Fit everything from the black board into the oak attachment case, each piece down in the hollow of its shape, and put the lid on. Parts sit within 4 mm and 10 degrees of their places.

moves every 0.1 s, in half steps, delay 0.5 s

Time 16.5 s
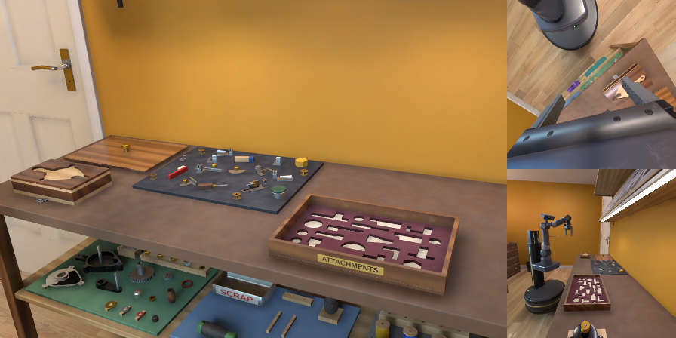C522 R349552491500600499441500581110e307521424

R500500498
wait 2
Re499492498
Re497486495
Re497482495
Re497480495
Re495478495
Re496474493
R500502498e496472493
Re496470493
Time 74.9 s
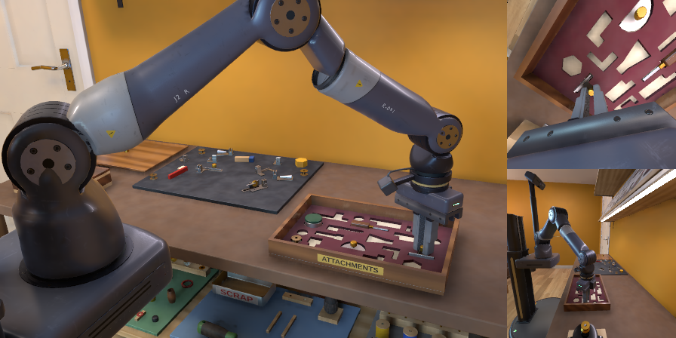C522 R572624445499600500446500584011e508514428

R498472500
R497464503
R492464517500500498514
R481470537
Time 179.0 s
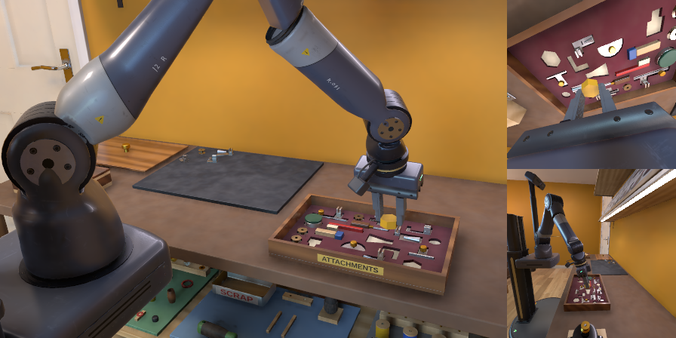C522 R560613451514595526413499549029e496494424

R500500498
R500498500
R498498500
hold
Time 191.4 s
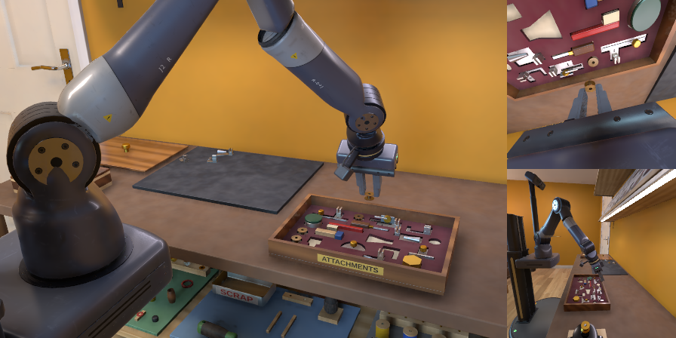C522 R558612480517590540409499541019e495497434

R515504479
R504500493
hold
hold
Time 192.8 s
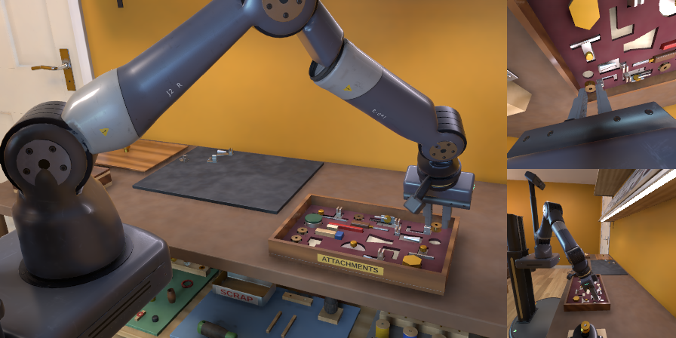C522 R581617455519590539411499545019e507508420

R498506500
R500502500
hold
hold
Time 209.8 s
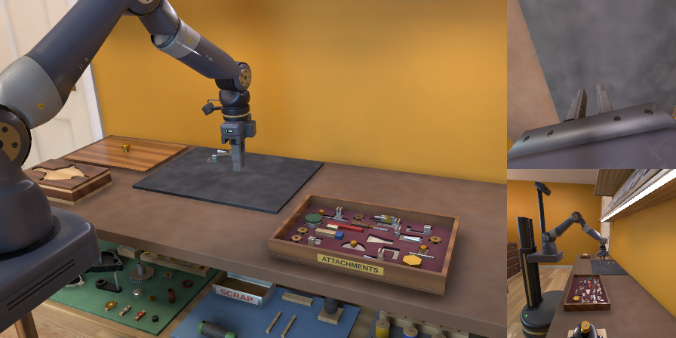C522 R483615538500600499525501597021e443503483

R470506563502496500500
R483504535
R493502513500498500500
hold
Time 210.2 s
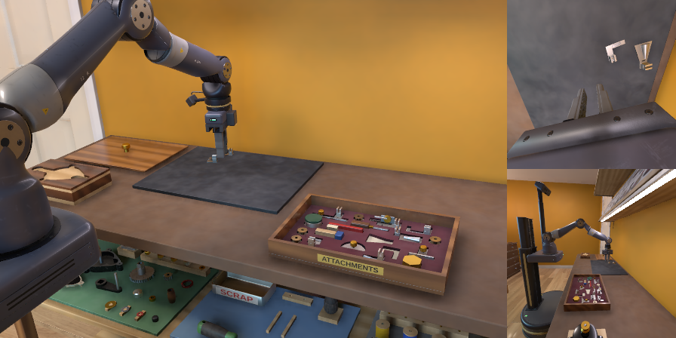C522 R470616564500600499518501598021e436516497

hold
R500498498
hold
R500504498
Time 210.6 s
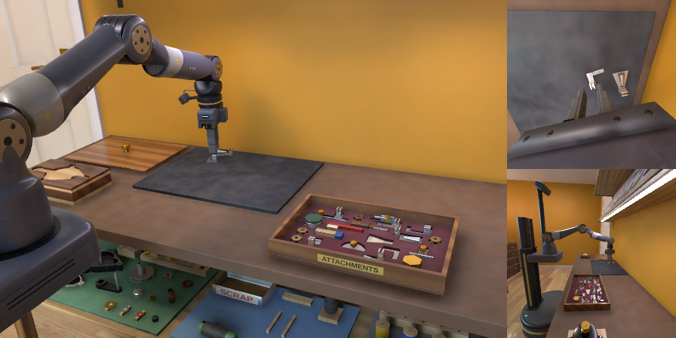C522 R465617575500600499516501599021e432528504

R500512498
R502520499
R502522499
R500518498
R499512498
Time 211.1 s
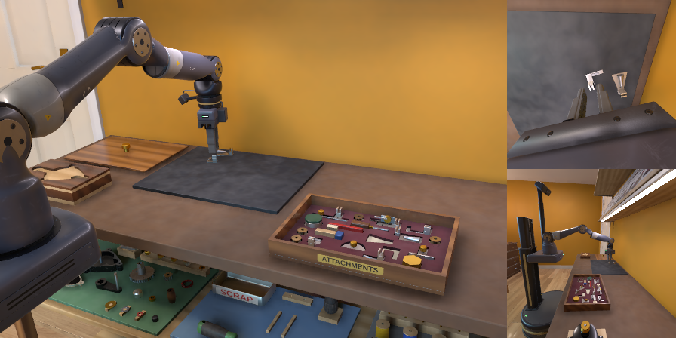C522 R465617576500600499515501599021e432530504

R499506498
hold
R500498498
R500498498502500500485
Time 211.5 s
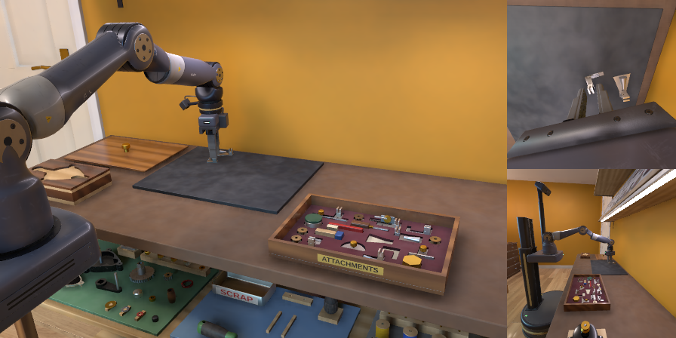C522 R465622576499600499515501599021e432532505

hold
hold
hold
hold
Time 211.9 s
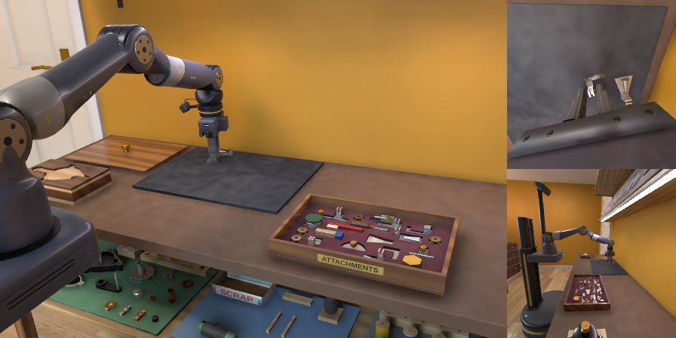C522 R465623576500600499515501599021e432533505

R500498498500500498497
R500498498500500498497
R500498498500500500497
R500498498500500500497
R500498498500500500497
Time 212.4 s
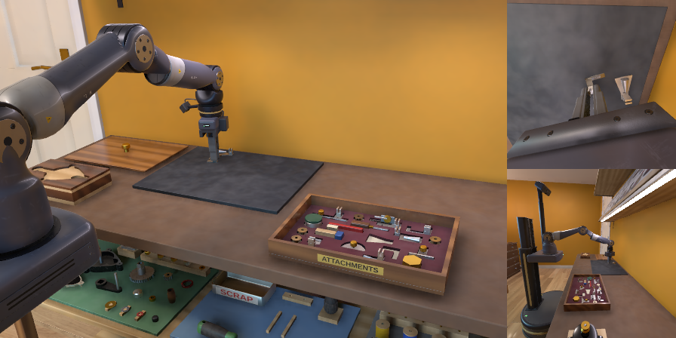C522 R465623576499600500515500599009e432533505

R498498500500500500497
R499498498500500500497
R500498498500500500497
R500498498500500500497
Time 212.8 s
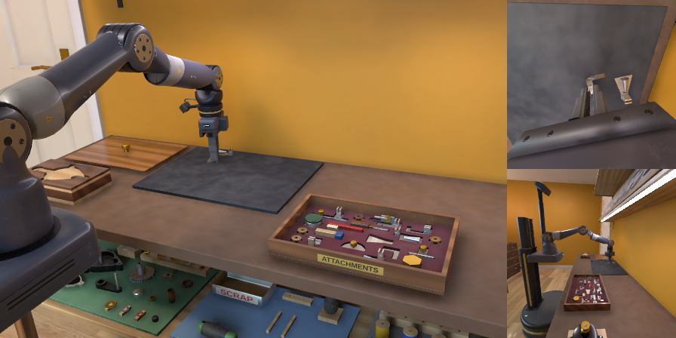C522 R465623576500600500515500599009e432533505

R500496498500500500497
R500486498500500500497
R500474498500500500497
R501462496500500500497
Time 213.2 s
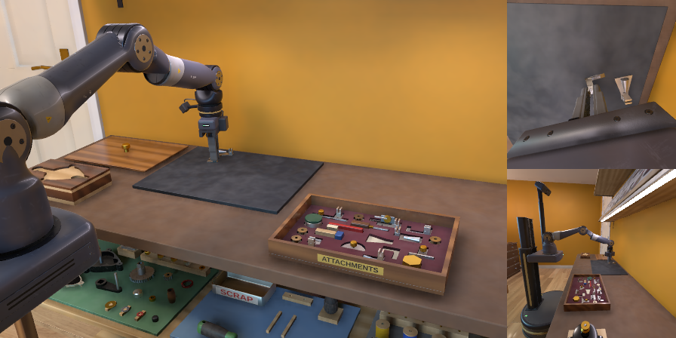C522 R465623576500600500515500599009e432533505

R505456489500496500497
R517460471500484500500
R532470452500472500497
R550482430500456500497
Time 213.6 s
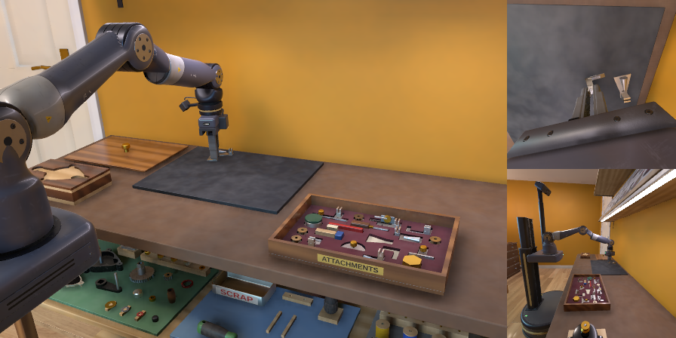C522 R465622576500600499515501599009e432532505

R565492411500444502497
R571498400500438502497
R572498396500434500497
R572498396500434498497
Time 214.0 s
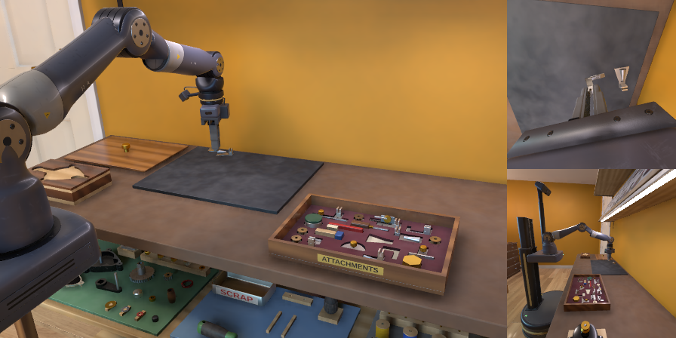C522 R468613572500600500507500600009e432525502

R575498395500434500497
R572498398498434500497
R572498396498434500500
R572498398500434500500
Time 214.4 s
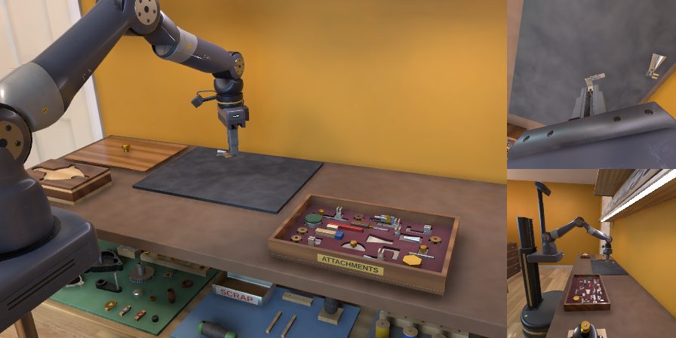C522 R482612552499600500465500593009e440513493

R572500396500434500497
R572498398500434498497
R574498397500434498500
R573498394498434500500
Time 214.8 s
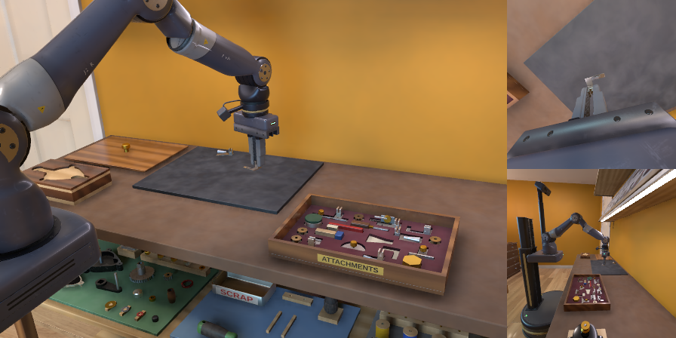C522 R498612529499600500424500564009e448506481

R572498396498434500497
R572498398500434498497
R572500396500434498500
R570500396498434500500
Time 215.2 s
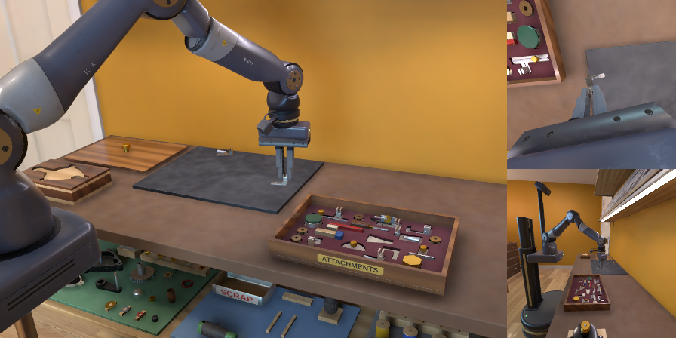C522 R514612507499600501402499520009e457504469

R569500399498434500497
R572504398500434498500
R569506401500438498500
R560508414500446500500
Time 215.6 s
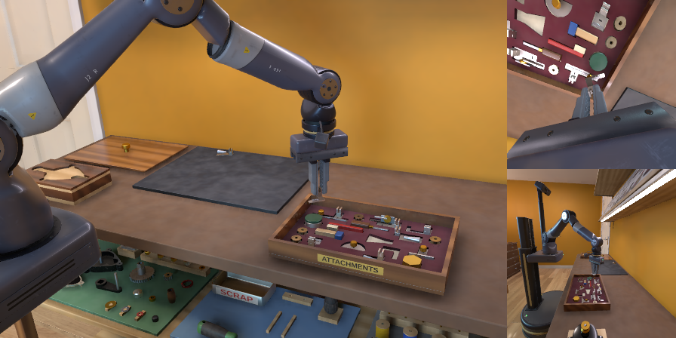C522 R531612484499600501405499470009e466507457

R547510431500454500500
R529508456499470498500
R513504479499486498500
R504500493
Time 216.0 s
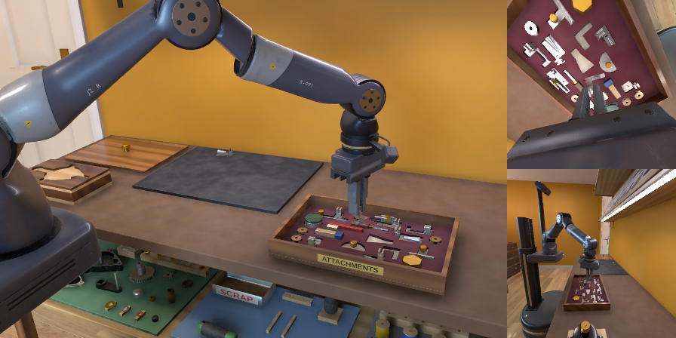C522 R547613462499600500431500428009e474514445

hold
hold
hold
hold
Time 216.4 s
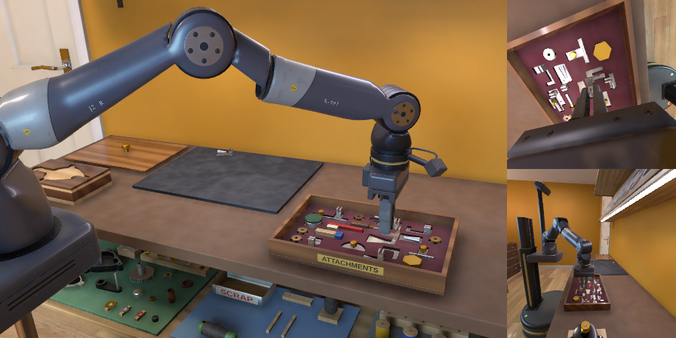C522 R556615449499600500454500411009e479523437

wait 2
R498512500500498500500
R498524501
R498528501
R500522500
R498518500
R498512500
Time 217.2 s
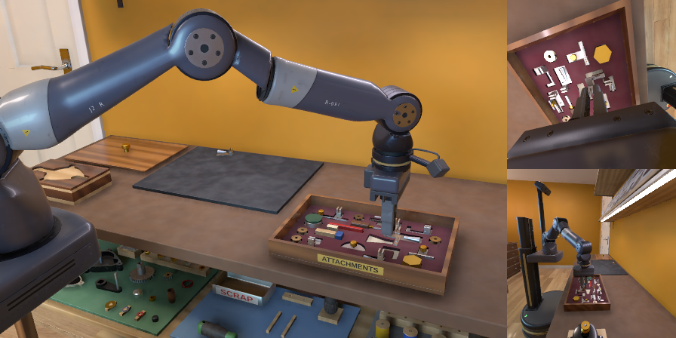C522 R556615448499600500455500411009e480524437

R498506500
R498506500
hold
hold
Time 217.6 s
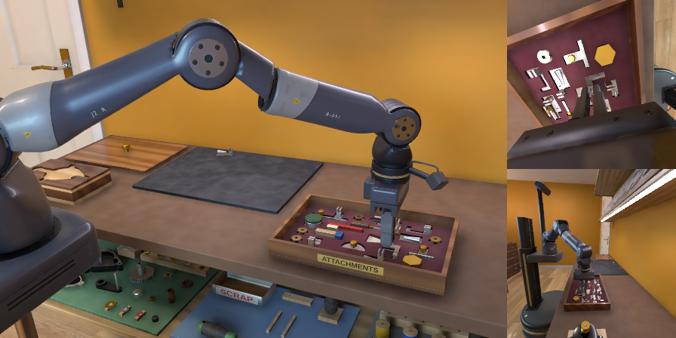C522 R556622449499600500455499411009e481528437

hold
R498498500500500500510
R498498500500500500505
hold
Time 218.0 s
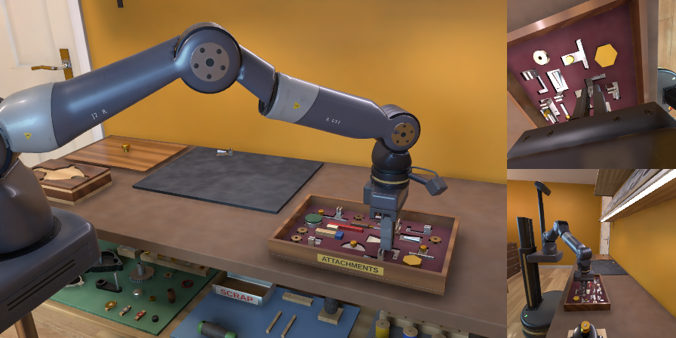C522 R556624449499600500455500411009e481529437

hold
R498494500
R498484500
R498474501502500500500
R495466505
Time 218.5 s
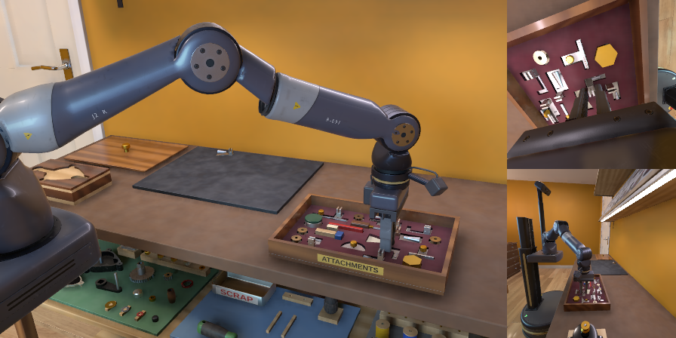C522 R556624449499600500455500411016e481529437

R488464518501506502507
R475472537501512504500
R460482562503516505500
R446492588503522505500
